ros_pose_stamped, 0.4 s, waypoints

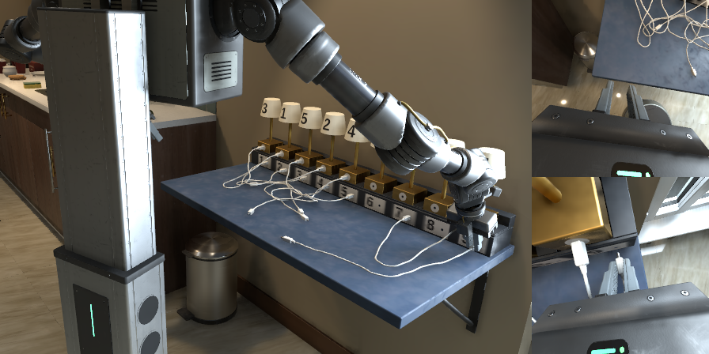R 512 -667 39, 42 -16 -89, -35 -94 0, 12. L 411 332 199, 53 -22 -82, -39 -92 0, 25. Base. Camera -753 -725 604, 83 45 -33, 49 -87 3
right_pose: {position: {x: 0.5118, y: -0.6674, z: 0.0388}, orientation: {x: 0.957, y: -0.171, z: 0.229, w: 0.041}}
right_gripper: {position: 0.0119}
left_pose: {position: {x: 0.4105, y: 0.3324, z: 0.1994}, orientation: {x: 0.935, y: -0.188, z: 0.293, w: 0.060}}
left_gripper: {position: 0.0248}
base: {forward: 0.0000, left: 0.0000, turn_left: 0.000}

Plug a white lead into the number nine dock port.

right_pose: {position: {x: 0.5183, y: -0.6687, z: 0.0398}, orientation: {x: 0.958, y: -0.171, z: 0.229, w: 0.041}}
right_gripper: {position: 0.0000}
left_pose: {position: {x: 0.4104, y: 0.3325, z: 0.1994}, orientation: {x: 0.935, y: -0.188, z: 0.293, w: 0.060}}
